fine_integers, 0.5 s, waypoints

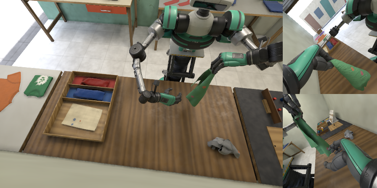R 479 -120 276, -76 46 -46, 52 85 -1, 44, tips 15 18 124, 21 76 125, 4 77 125, -12 77 121, -28 79 109. L 421 38 458, -4 -23 -97, 22 95 -23, 0, tips 13 -40 125, 21 -47 125, 6 -49 126, -12 -47 122, -27 -48 110. Base. Camera 889 -288 962, -47 -5 -88, -12 99 1
47859,-12043,27592,-5632,-19896,-3342,4403,1535,1753,12388,2111,7639,12525,410,7674,12506,-1244,7691,12137,-2795,7857,10911,42092,3775,45843,-3505,-30835,3673,0,1335,-4022,12460,2107,-4725,12464,557,-4893,12579,-1221,-4678,12203,-2710,-4850,10952,0,0,0

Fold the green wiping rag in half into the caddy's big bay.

47939,-10864,28188,-5437,-19940,-3221,4411,1531,1708,12382,2080,7704,12569,420,7606,12521,-1202,7707,12129,-2786,7864,10907,42120,3743,45829,-5850,-30344,3336,0,1919,-7344,10736,1887,-3055,11616,487,-3796,12006,-1221,-4671,12203,-2709,-4845,10952,0,-5,0
